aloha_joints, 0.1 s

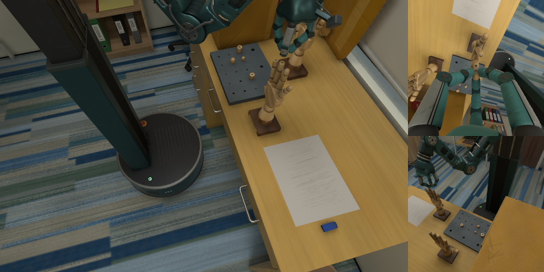R joints 36 34 111 16 -106 163, 474 -252 1088, 0 -4 -100, -99 16 -1, 9, tips 0 -13 152, 11 6 152, -11 6 152. Torso joints 753. Base. Camera 163 -687 1512, 8 48 -87, 97 -23 -3
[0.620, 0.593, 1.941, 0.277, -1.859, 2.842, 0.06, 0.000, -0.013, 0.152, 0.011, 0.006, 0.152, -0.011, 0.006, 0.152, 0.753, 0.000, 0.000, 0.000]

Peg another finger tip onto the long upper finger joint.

[0.621, 0.587, 1.938, 0.276, -1.847, 2.838, 0.00, 0.000, -0.003, 0.147, -0.003, -0.001, 0.144, 0.003, -0.001, 0.144, 0.753, 0.000, 0.000, 0.000]
